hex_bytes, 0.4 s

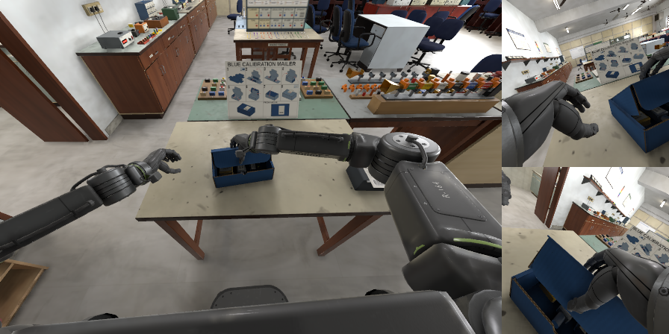R -53 453 445, -29 95 8, -43 -20 88, 62, tips 13 3 105, 18 77 105, 3 77 105, -10 75 102, -22 72 93. L -245 424 367, 41 83 39, 18 34 -92, 30, tips 13 -18 104, 18 -60 105, 3 -61 105, -11 -60 102, -23 -63 92. Base. Head -4 50. Camera 591, 0 77 64, 100 0 0

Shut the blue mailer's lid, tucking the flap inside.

7E875594975B6B37CE3E47F97C87FE7F981C7F58018167FE8008008008008008008028037FD800800800A08800800800800800800800800800800800800800800800800800800800800
